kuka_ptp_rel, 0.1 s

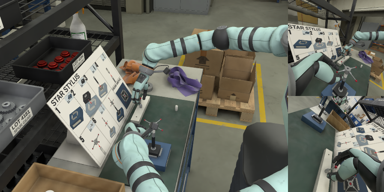R joints 60 50 -64 58 130 -63 -45, 576 -256 932, 0 0 -100, 42 91 0, 28, tips 13 19 105, 20 60 106, 5 60 106. L joints 58 50 -65 94 126 -34 23, 471 21 1031, -40 -71 -58, -87 49 0, 7, tips 12 -25 105, 13 -53 106, 5 -37 62. Torso joints 341. Base. Camera 284 649 1649, 24 -77 -59, -96 -28 -2

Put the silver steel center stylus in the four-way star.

R: PTP_REL {A1 -0.31, A2 -0.46, A3 0.15, A4 -0.63, A5 -0.09, A6 0.11, A7 -0.55}
L: GRIP(7.4)
